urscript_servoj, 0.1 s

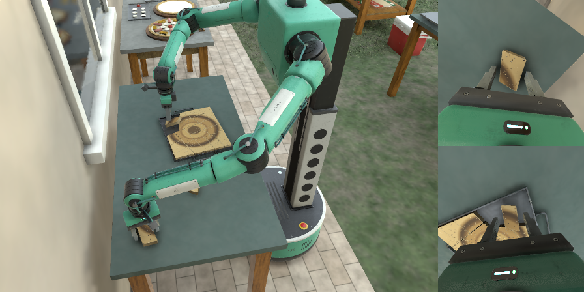R joints 74 29 -98 93 -105 75 70, 578 -103 68, 0 1 -100, -6 -100 -1, 55. L joints 62 42 -71 47 75 -75 109, 708 506 25, 0 0 -100, 96 28 0, 65. Torso joints 775. Base. Camera 577 1217 1039, -13 -73 -67, -98 19 -1
servoj([1.2982, 0.5053, -1.7084, 1.6257, -1.8332, 1.3121, 1.2283]) # right
rq_move(126) # right
servoj([1.0750, 0.7361, -1.2327, 0.8155, 1.3107, -1.3111, 1.9042]) # left
rq_move(104) # left
set_torso([0.775])
set_base([0.000, 0.000, 0.0000])

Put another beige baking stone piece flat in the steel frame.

servoj([1.2924, 0.5000, -1.7012, 1.6039, -1.7972, 1.3217, 1.2024]) # right
servoj([1.0752, 0.7357, -1.2327, 0.8145, 1.3108, -1.3111, 1.9037]) # left
set_base([0.000, 0.000, 0.0003])
